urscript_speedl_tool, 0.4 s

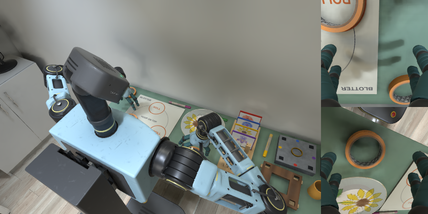R 70 823 490, -24 97 10, -97 -25 9, 110, tips 19 -63 131, 19 63 131, -19 63 131, -19 -63 131. L -292 865 854, 0 100 -1, -87 0 49, 110, tips 19 63 131, 19 -63 131, -19 -63 131, -19 63 131. Base. Camera 923, -7 73 68, 99 10 0

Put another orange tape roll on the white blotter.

speedl(in_tool([-0.010, -0.005, 0.076, 0.45, 0.15, -0.20]), a=5) # right
rq_move(4) # right
set_thumb([0.000, 0.000, 0.000]) # right
set_index([0.000, 0.000, 0.000]) # right
set_middle([0.000, 0.000, 0.000]) # right
set_ring([0.000, 0.000, 0.000]) # right
speedl(in_tool([-0.184, 0.138, 0.021, 0.01, 0.00, 0.00]), a=5) # left
rq_move(3) # left
set_thumb([0.000, 0.000, 0.000]) # left
set_index([0.000, 0.000, 0.000]) # left
set_middle([0.000, 0.000, 0.000]) # left
set_ring([0.000, 0.000, 0.000]) # left
set_base([0.000, 0.000, 0.000])
